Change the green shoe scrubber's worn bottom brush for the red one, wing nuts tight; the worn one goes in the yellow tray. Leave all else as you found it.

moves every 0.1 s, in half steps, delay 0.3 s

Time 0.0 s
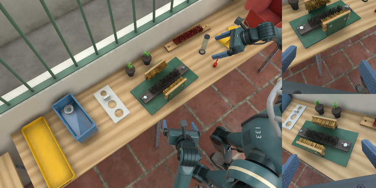C565 R576716414426565515527509596110e670727430 L530731328495565576599512496110e526750235

hold
L498502502498500502500
R500502500500498498500 L493504503494502507500
R498506500 L489506506491504514500
R498510500503496496500 L482508509486506520500
R498514498504494493500 L478512510483508525500
R498518498504492491500 L473514511480510529500
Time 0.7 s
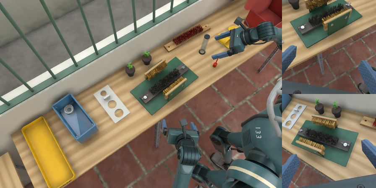C565 R576717414426566514526509596110e670727430 L529731328493567574599515495110e526749235

R496520497504490491500 L473514511479510531500
R498524500504488489500 L473512511479510531500
R498524500505488487500 L473512511480510529500
R496526499507488487500 L473512511480510529500
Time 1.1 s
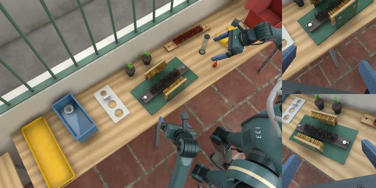C565 R576720413429569512522505597110e669728430 L524734330485574565594532486110e522745239

R496526497507488487500 L473512511479508531500
R498526498505490487500 L473510513479508531500
R498524498504490489500 L473510513480510529500e485468515
R496526497506488489500 L473512511480510529500e487468514
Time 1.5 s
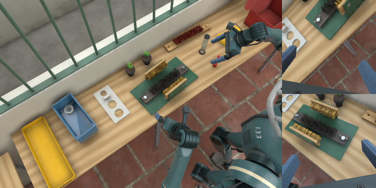C565 R575725413434575509514500599110e667729430 L519736332473579556584548474110e518741245

R496526499507488487500 L473510511479510531500e489478516
R496524499505488487500 L473510511479510531500
R498524500505488487500 L473510513480508529500e490480518
R498526498505488487500 L473510513480508529500e489472514
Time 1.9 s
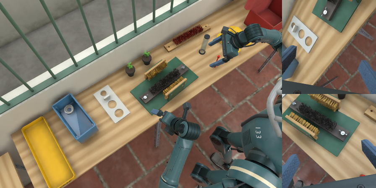C565 R574730413441580507505495600110e665730430 L513739335459579546570560460110e515736249

R498524498507490487500 L473508513479510531500e491472514
R498524500506490489500 L473508513479510531500e491478513
R496522499506490489500 L475508513480510529500e491472514
R498522500504490489500 L473508513480510529500e493472515
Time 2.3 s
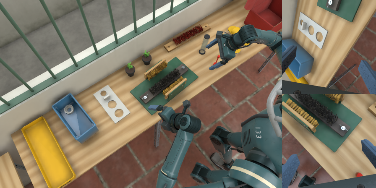C565 R574736412448585505496491600110e661730431 L507740337445575537553566447110e513732253

R498518500504492491500 L473506513480510529500e493474513
R498514500504494493500 L477506512480508527500e494476517
R498510500501494494500 L482504511485506523500e495478513
R500506500 L486504507489506516500e498486510
